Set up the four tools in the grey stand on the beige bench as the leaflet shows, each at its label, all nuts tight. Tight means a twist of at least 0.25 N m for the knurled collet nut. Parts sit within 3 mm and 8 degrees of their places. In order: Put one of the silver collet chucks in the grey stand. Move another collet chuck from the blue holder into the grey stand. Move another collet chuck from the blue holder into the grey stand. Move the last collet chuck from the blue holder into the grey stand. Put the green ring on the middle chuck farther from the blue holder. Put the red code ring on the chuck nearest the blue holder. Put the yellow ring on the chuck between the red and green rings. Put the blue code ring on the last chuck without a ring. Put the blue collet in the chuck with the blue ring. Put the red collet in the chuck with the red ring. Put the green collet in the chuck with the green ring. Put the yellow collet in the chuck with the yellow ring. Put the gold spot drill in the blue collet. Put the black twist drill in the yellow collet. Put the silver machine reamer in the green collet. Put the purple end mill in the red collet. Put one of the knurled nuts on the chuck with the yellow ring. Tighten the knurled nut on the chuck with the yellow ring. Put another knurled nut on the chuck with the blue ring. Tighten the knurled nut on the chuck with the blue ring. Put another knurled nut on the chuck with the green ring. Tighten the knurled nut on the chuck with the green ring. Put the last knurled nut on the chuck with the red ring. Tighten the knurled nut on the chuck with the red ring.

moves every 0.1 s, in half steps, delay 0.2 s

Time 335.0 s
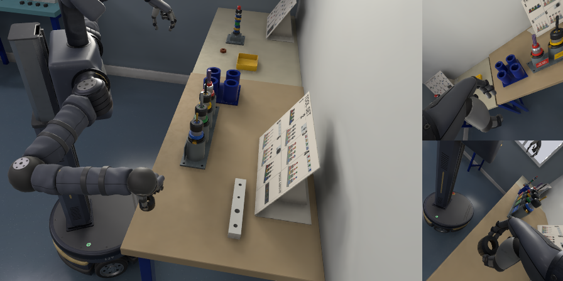C541 R471712428500600499495501600042t515518624i524574626m506575625r490541557l478541552e400673406 L464663637500600500400500495046t515484624i524423625m506422625r490460566l479461559e375646673

R510466598502486499500
R510468596502486499500
R510468596500488500500
R510466598501488502500
R510466598503486501500e587490498
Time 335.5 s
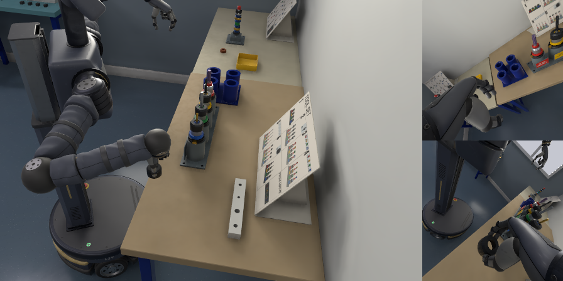C541 R474704454500600499481501598042t515518624i524574626m506575625r490542556l478542551e413671404 L464663637500600500400500495046t515484624i524423625m506422625r490460566l479461559e374646673

R510466598502486499500
R510466596502486499500
R510468596502486499500
R510466598502488499500t503524494i498488497r499501499
R510466598502486499500
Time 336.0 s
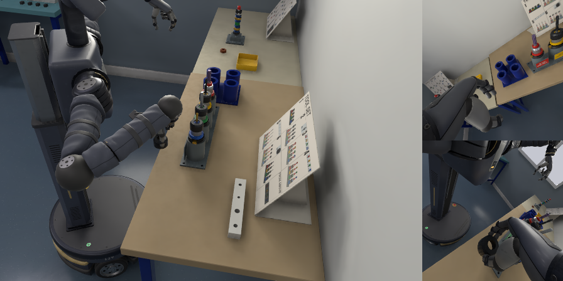C541 R477694481500600499469501595042t515518624i524574626m506575625r490542556l478542551e439665405 L464663637500600500400500495046t515484624i524423625m506422625r490460566l479461559e374646673

R510466598502486499500
R512466597503486501500
R514466596501486502500
R520466595500484500500e597460578
R525466595502482499500
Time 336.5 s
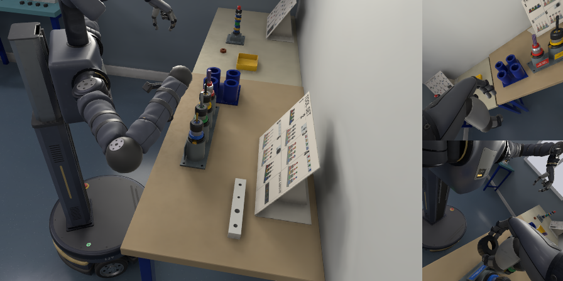C541 R480685508500600500456500590042t516518624i524575625m506575625r489543556l478542551e469657419 L464663637500600500400500495046t515484624i524423625m506422625r490460566l479461559e374646673

R530466593502484499500
R534466591502488499500
R541468587502490499500
R546468584502488499500
R551468582500488500500e541472596
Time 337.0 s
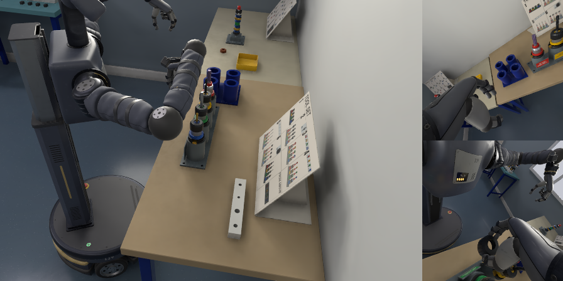C541 R488676534500600500444500583042t516518624i524575625m506575625r489543556l478542551e490648444 L464663638500600500400500495046t515484624i524423625m506422625r490460566l479461559e375646673

R555468580499488498500e534472600
R560468577501486497500e527480601
R562468576502486499500e520484604
R564470575502486499500e513482613
R563478573501486497500e505486614
